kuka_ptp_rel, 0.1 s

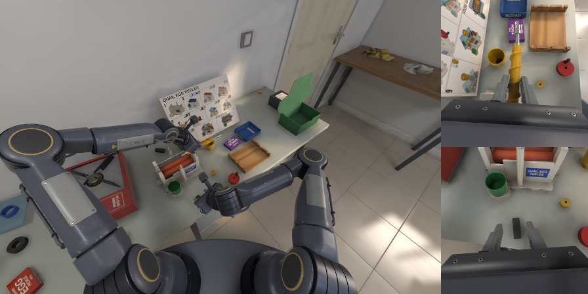R joints 19 89 66 133 47 -76 72, 344 79 888, 42 45 -79, 74 -68 0, 44. L joints 30 47 48 102 118 -30 -8, 559 98 956, 40 -42 -82, -80 -59 -9, 23. Torso joints 542. Base. Camera 50 1 1552, 64 0 -77, 0 -100 0

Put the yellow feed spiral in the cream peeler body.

L: PTP_REL {A1 1.51, A2 -0.84, A3 0.23, A4 0.94, A5 0.81, A6 0.68, A7 -1.41}
L: GRIP(17.1)
